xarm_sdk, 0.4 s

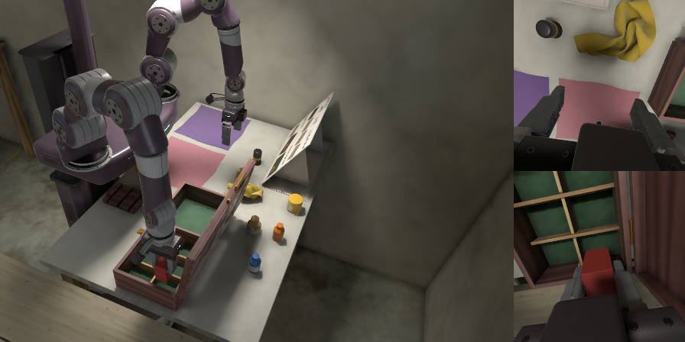R 348 -289 140, 0 0 -100, 100 1 0, 39. L 303 269 211, 1 0 -100, -1 -100 0, 94. Base. Camera 718 -823 1060, -20 73 -66, 93 35 11
right.set_servo_cartesian([348.5, -289.0, 139.9, 179.8, 0.0, 90.3])
right.set_gripper_position(355)
left.set_servo_cartesian([303.3, 268.7, 210.8, -180.0, -0.4, -0.6])
left.set_gripper_position(850)
base.move(0.0, 0.0, 0.0)

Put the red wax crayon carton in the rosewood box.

right.set_servo_cartesian([348.3, -289.3, 133.7, 179.5, 0.1, 90.3])
right.set_gripper_position(303)
left.set_servo_cartesian([302.9, 269.2, 210.7, -180.0, -0.4, -0.6])
base.move(0.1, 0.1, 0.0)
